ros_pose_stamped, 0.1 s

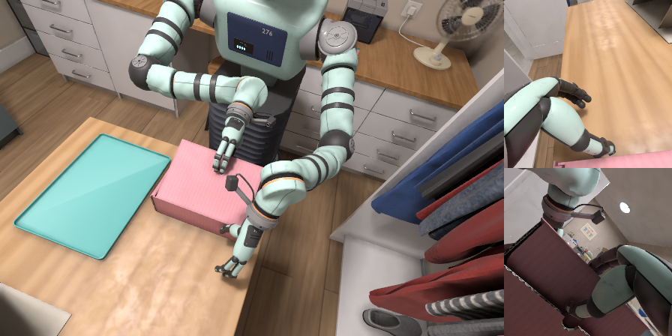R 542 95 947, 62 2 -79, 79 3 62, 47, tips 13 10 105, 18 69 105, 4 70 105. L 705 171 895, 4 -51 -86, -91 -37 18, 64, tips 13 0 104, 18 -77 106, 3 -77 105. Base. Camera 876 224 1439, -59 -11 -80, -36 92 14
right_pose: {position: {x: 0.5416, y: 0.0953, z: 0.9474}, orientation: {x: 0.654, y: 0.682, z: 0.235, w: 0.227}}
right_gripper: {position: 0.0466}
right_thumb: {thumb_x: 0.0127, thumb_y: 0.0103, thumb_z: 0.1046}
right_index: {index_x: 0.0177, index_y: 0.0692, index_z: 0.1055}
right_middle: {middle_x: 0.0036, middle_y: 0.0696, middle_z: 0.1051}
left_pose: {position: {x: 0.7055, y: 0.1714, z: 0.8953}, orientation: {x: 0.813, y: -0.519, z: 0.157, w: 0.212}}
left_gripper: {position: 0.0642}
left_thumb: {thumb_x: 0.0130, thumb_y: -0.0004, thumb_z: 0.1045}
left_index: {index_x: 0.0181, index_y: -0.0772, index_z: 0.1056}
left_middle: {middle_x: 0.0035, middle_y: -0.0774, middle_z: 0.1055}
base: {forward: 0.0000, left: 0.0000, turn_left: 0.000}

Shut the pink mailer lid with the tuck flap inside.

right_pose: {position: {x: 0.5376, y: 0.0940, z: 0.9461}, orientation: {x: 0.653, y: 0.700, z: 0.209, w: 0.198}}
right_gripper: {position: 0.0454}
right_thumb: {thumb_x: 0.0127, thumb_y: 0.0093, thumb_z: 0.1046}
right_index: {index_x: 0.0177, index_y: 0.0692, index_z: 0.1064}
right_middle: {middle_x: 0.0036, middle_y: 0.0686, middle_z: 0.1051}
left_pose: {position: {x: 0.7056, y: 0.1714, z: 0.8952}, orientation: {x: 0.813, y: -0.519, z: 0.157, w: 0.211}}
left_gripper: {position: 0.0644}
left_thumb: {thumb_x: 0.0129, thumb_y: -0.0009, thumb_z: 0.1045}
left_index: {index_x: 0.0181, index_y: -0.0774, index_z: 0.1056}
left_middle: {middle_x: 0.0035, middle_y: -0.0776, middle_z: 0.1055}
